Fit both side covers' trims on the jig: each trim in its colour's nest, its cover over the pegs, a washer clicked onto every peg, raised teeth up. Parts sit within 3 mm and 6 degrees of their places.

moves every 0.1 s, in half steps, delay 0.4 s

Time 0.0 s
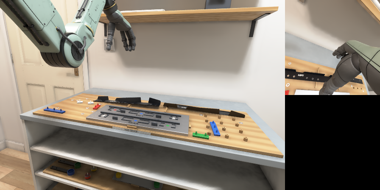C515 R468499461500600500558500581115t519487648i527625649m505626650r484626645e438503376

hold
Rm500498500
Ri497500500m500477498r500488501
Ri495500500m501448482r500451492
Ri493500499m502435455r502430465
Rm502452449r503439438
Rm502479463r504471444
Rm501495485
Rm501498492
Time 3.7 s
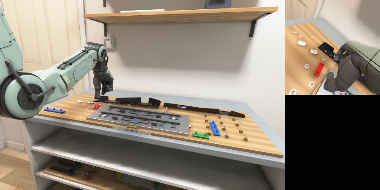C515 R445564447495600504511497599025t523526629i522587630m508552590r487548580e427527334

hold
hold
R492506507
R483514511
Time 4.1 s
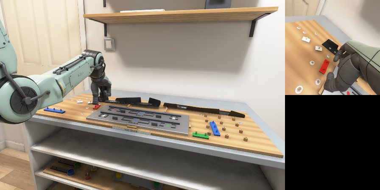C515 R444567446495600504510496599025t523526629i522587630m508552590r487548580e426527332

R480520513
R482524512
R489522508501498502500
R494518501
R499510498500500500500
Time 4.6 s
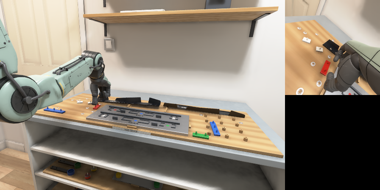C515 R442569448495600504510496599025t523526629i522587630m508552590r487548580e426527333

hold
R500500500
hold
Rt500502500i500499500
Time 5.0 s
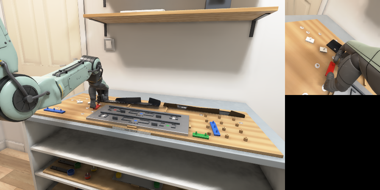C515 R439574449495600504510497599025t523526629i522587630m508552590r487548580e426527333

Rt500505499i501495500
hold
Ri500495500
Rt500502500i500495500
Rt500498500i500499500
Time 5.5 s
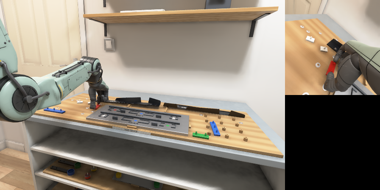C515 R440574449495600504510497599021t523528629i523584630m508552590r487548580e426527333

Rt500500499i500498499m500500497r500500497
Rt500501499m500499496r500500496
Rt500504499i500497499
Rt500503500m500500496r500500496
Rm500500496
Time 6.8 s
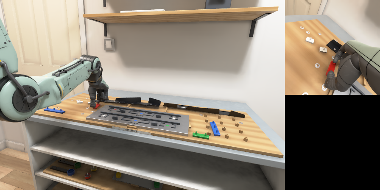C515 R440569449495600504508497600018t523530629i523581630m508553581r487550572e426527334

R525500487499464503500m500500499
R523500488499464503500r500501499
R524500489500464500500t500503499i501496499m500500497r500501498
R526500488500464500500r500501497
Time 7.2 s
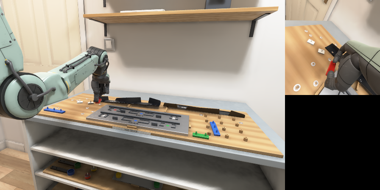C515 R444565447495600503488496599018t523530629i523581630m508553582r487550572e429526336

R525500487500464500500m500500497r500501497
R523500488500464500500t500505498i501494498m500501497
R523500488498464501500r500501498
R523500488498464501500
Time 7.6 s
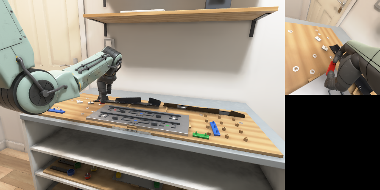C515 R449565444493600502461496592018t523530629i523581631m508553579r487551570e434524340

R524500489500466500500
R526500488499466498500
R525500487499464498500
R523500488498464501500
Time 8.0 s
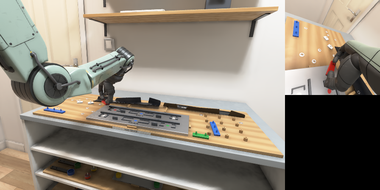C515 R455565441493600500434496575018t523530629i523581631m508554576r487552568e441521346

R521500489498464501500
R523500488500466500500
R523506488500468500500
R519510490499470498500
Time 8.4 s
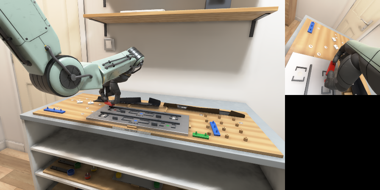C515 R460565438493600498416496555018t523530629i523581631m508554576r487552567e447516353

R514510492499478498500t500504498i501495498
R509510495498486501500i500495499
R504506498498492501500t499503499i500496499m500500501r500499501
Rt499502499m500499503r500499503
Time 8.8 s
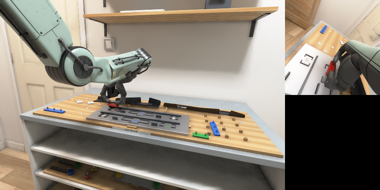C515 R464566436494600497407496535018t523530629i523581631m508554576r487552567e452511359

R500500500m500499504r500499504
Rt500502499m500499504r500499503
R499502498502500499500r500499502
R499504498512500501500
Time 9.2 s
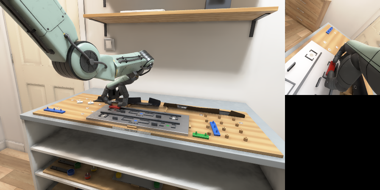C515 R466568436494600496404496529018t522530629i523581631m508554577r487551569e454509362

R499508498522500502500
R499510498519500501500
R501510497510502501500
R503508496
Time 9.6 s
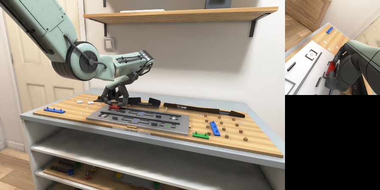C515 R465568436494600502404494528018t522530629i523581631m508553581r487550572e453510360

R504506495
R503504496493498499500
R502504499486498499500
R499504503483500498500
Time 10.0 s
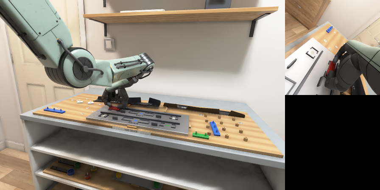C515 R465570435493599509405491529018t522530629i523581631m508553581r487550572e452513356

R500504504485500497500t501503499i501495498m500500499
R499504503490500499500i501494498r500501499
Rt500504499m500501497r500501498
Rr500501497
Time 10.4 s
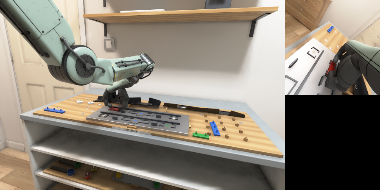C515 R466571435494600500404494529018t522531629i523582631m508553581r487550572e453510359

Rm500501497r500501497
Rt500503499i501495499
Rt500501500i500498500m500500501r500500501
Rt500499500i500501500r500499502
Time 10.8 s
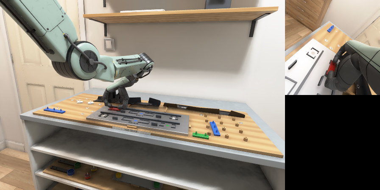C515 R466571435495600496404496529018t522530629i523581631m508554579r487551570e454509362

hold
Rt500498500
Ri500502500
Rt500496500i499504500
Rt500496500i499505500
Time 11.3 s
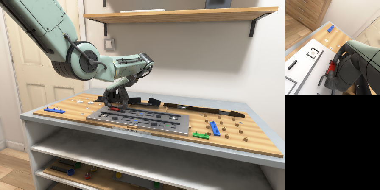C515 R466571435495600496404496529019t522530629i523582631m508554579r487551570e454509361

hold
Rt500498500i500501500
R500498500
R500488500
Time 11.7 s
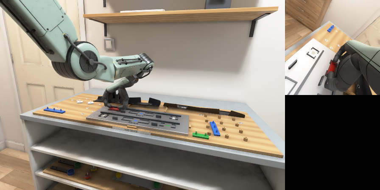C515 R466571435495600496404496529024t522527629i522585631m508554579r487550570e454509361

R500474500t500501500m500499504r500499504
R500462500m500499506r500499506
R500456500m500500507r500499506
R500462500m500500506r500499505
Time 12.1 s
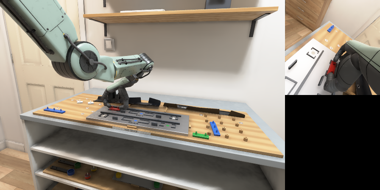C515 R466569435495600496404496529027t522524629i522587631m508554579r487550570e454509361

R500472500m500500505
R500486500r500499502
Rr500500501
Rr500500501
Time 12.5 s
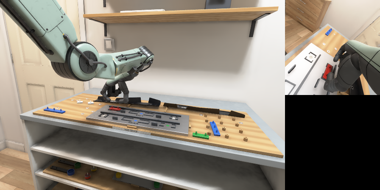C515 R466562435495600496404496529026t522525629i522587631m508553586r487549577e453509361

hold
B500500499
B501500493
B504500481
R502500499 B507500467
R504500500 B509500456
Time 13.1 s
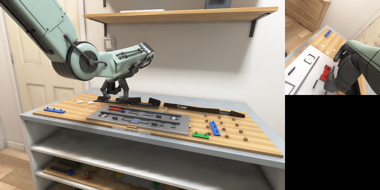C515 R466560435495600496404496529026t522525629i522587631m508553589r487548579e454509361

B511500448
R502500499 B512499444
R502500499 B511499443
B510499447
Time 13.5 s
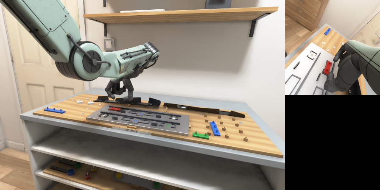C515 R477560432495600496407497535026t522525629i522587631m508553589r487548579e461509359

B509500454
B508500463
R497500500 B506500475
R496500502 B503500488
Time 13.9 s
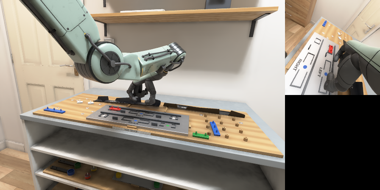C515 R503560422494600497414496551026t522525629i522587631m508553589r487548579e475509353

hold
hold
hold
hold
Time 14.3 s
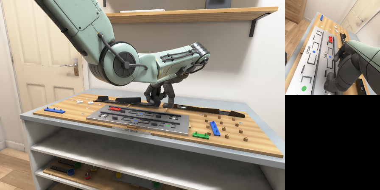C515 R518560414493600498420496559026t522525629i522587631m508553589r487548579e481509349

hold
R500482500503500500500t500503500i500497500
R501462496506502497500t500505500i500495500
R511454485507512498500i501495500
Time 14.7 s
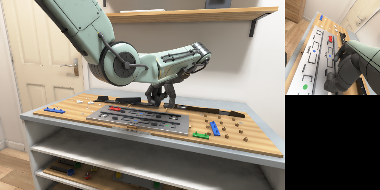C515 R517560415494600498419496559026t522525629i522587631m508553589r487548579e481509349

R524458473507522498500t500503500i501495500
R535474467506530500500t500502500i500496500
R541492464506536500500t500502500i500497500
R540500461504536501500t500502500
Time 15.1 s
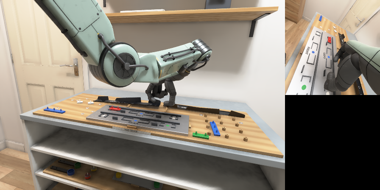C515 R518553414495600501422495562020t522529629i523583631m508553589r487548579e480511347

R538498461504536501500t500499500
R539498463501536501500t500501499i500497499m500500499r500500499
R540498461501536501500t500501500i500499500m500500501r500500501
R540498461501536501500t500501500m500500501r500500501
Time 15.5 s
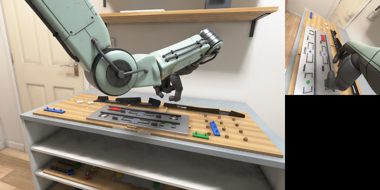C515 R526550407496600506437493578015t522532629i523579631m508553589r487548579e479514339

R539498463500536503500t500502500i500501500m500500501r500500501
R539498463500536503500t500501500
R541498464500536503500
R541496464500536503500
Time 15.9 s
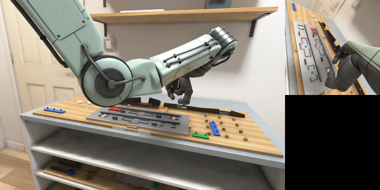C515 R534549399497600509461490592013t522533628i523578631m508553589r487548580e477517332

R540496461501534501500
R540498461501534501500
R539498463500536503500
R536498466500534503500
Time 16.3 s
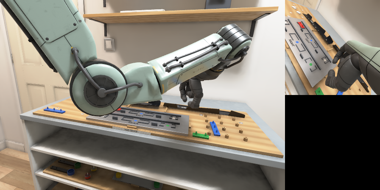C515 R543549390497599510488489599013t522534629i523578630m508553590r487548580e476519327

R532498470501530501500
R526498477500522500500
R518500484500516500500
hold
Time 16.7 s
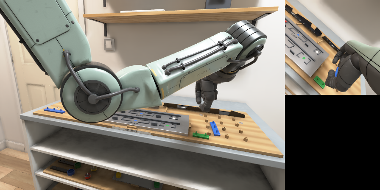C515 R553548381497599512518488598013t522534629i523578630m508553590r487548580e475520323

R501500499
hold
hold
hold
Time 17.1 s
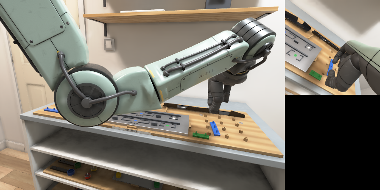C515 R557548377498599513531488594013t522534629i523578630m508553590r487548580e474521321

R500510500e500510500
R500524500e500526500
R499540501e499540499
R500550500e497544500
R500552500e496544499
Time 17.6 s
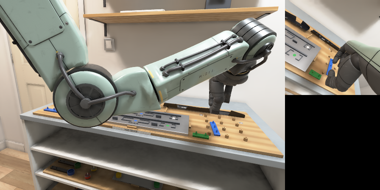C515 R557549377499599513530488594013t522534629i523578630m508553590r487548580e474521321

R500546500e497542500
R500540500e500540500
R500538500e500540500
R500530500e501540501
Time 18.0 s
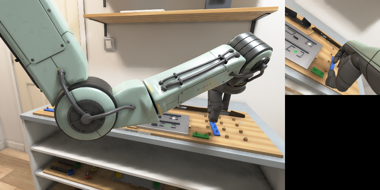C515 R557558377499599513530488595013t522534629i523578630m508553590r487548580e474530321

R500514500e503528500
R500502500
hold
hold
